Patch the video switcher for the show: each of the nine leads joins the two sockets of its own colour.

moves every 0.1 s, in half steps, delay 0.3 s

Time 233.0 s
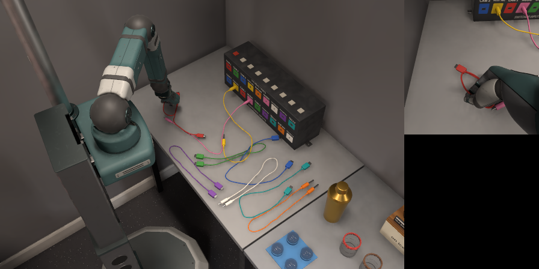C552 R432866588446575538583555510000t515542624i517551626m507545565e432727540

R476504531524472483500
R478510529522474483500
R480512532523472481500
R480514530523472479500
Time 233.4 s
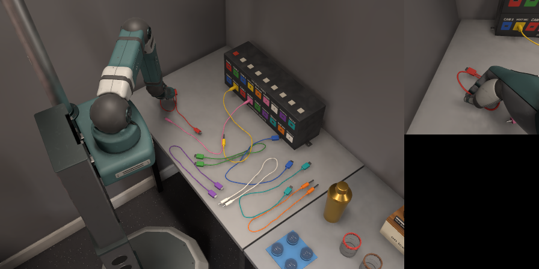C552 R426866596446575539583539540000t515542624i517551626m507545564e428731541

R480514530525474479500
R480514530525476479500
R483512524521480480500
R488508517516486486500
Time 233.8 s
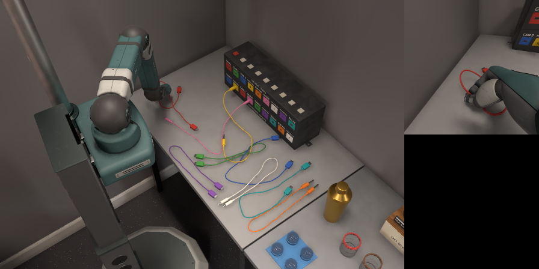C552 R421869603450576541577517561000t515542624i517551626m507545564e425740541

R493504509
R498502502502498498500
R500500500
hold
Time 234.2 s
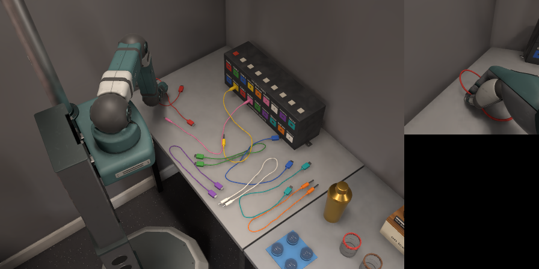C552 R419871607454577544571502571000t515542624i517551626m507545564e423746540

hold
hold
R502496498
R507482495497506506500
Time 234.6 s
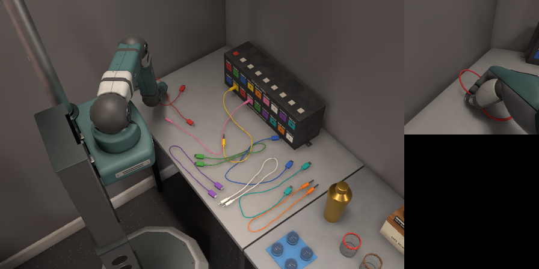C552 R419871607454577544571502571000t515542624i517551626m507545564e423746540

R514468488494514513500
R520452482493520519500
R525442479491524523500
R525436477491528525500
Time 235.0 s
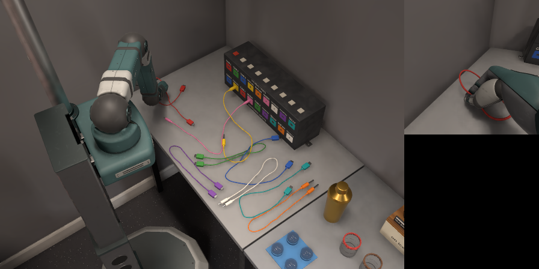C552 R420867606452575545574506567000t515542624i517551626m507545564e424742541

R523436477491528525500
R525436477491528525500
R525436475491528525500
R525436477491528523500
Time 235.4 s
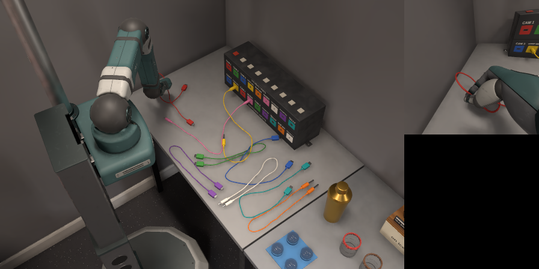C552 R425854602449569550583524551000t515542624i517551626m507545564e427726540

R525436477491530523500
R523436477491530523500
R523438477491530523500
R523438477491530521500
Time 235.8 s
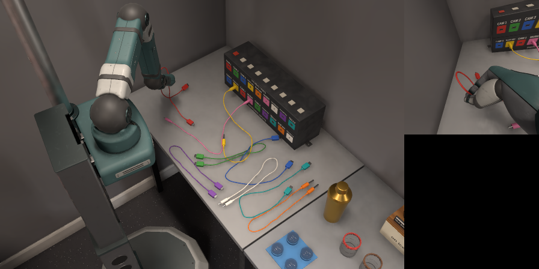C552 R431839597448564558586542530000t514541624i517551626m507545564e430710537

R523438477491530521500
R518448482492524517500
R512464487494516511500
R507482495497508506500
